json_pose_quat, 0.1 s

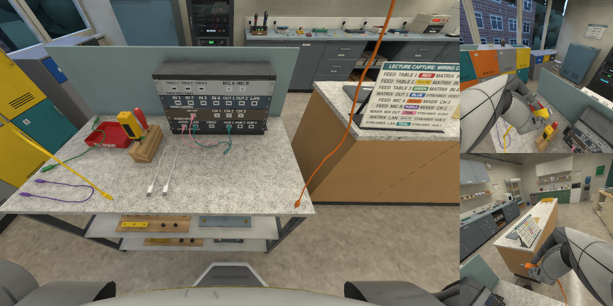R 448 -206 1421, 67 3 -74, 4 -100 -1, 2, tips 16 35 134, 19 58 136, 7 49 68, -11 47 60. L 450 390 1420, 61 -28 -75, -41 -91 1, 8, tips 15 -31 134, 17 -61 136, 7 -48 68, -11 -47 60. Base. Head 0 48. Camera 132 4 1411, 67 0 -74, 0 -100 0
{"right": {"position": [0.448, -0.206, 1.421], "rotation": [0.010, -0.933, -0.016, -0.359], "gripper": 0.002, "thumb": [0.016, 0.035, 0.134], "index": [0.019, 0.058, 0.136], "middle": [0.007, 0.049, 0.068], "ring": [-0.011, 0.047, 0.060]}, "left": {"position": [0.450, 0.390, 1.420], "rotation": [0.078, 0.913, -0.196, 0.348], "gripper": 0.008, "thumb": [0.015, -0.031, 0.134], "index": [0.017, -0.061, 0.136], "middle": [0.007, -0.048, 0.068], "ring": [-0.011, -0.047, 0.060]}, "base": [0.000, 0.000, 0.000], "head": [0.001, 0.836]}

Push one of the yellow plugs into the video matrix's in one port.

{"right": {"position": [0.471, -0.250, 1.416], "rotation": [0.076, -0.920, -0.116, -0.368], "gripper": 0.000, "thumb": [0.023, 0.053, 0.129], "index": [0.022, 0.038, 0.128]}, "left": {"position": [0.449, 0.388, 1.421], "rotation": [0.077, 0.914, -0.196, 0.348], "gripper": 0.000, "thumb": [0.021, -0.047, 0.130], "index": [0.020, -0.045, 0.130]}, "head": [0.001, 0.833]}
